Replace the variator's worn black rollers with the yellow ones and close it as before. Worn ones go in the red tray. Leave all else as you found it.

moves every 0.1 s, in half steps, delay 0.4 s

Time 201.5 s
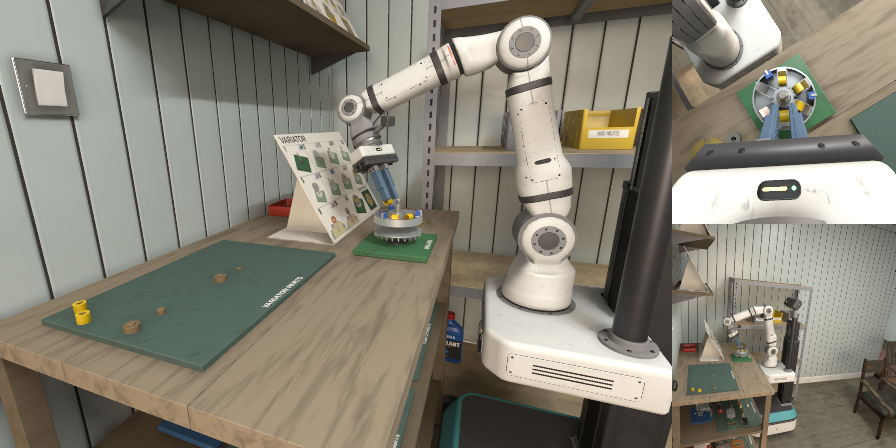C515 R533541453533586462424500435013e597463448

R501514498
R500510500
hold
hold
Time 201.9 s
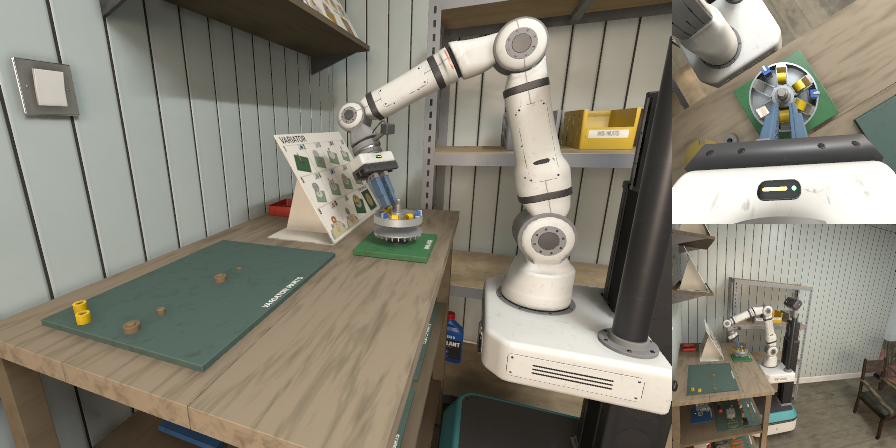C515 R533546453533586462424500434013e596463448

hold
hold
hold
hold
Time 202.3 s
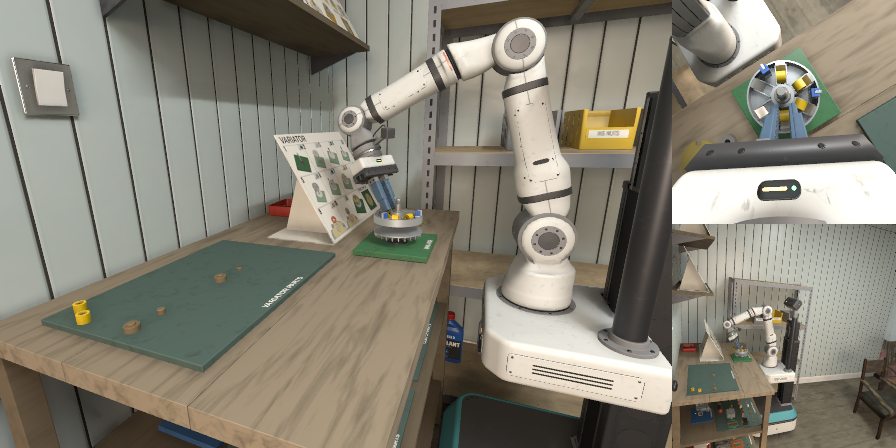C515 R533548453533586462424500434013e595463449

hold
R500500500500500500504
hold
hold
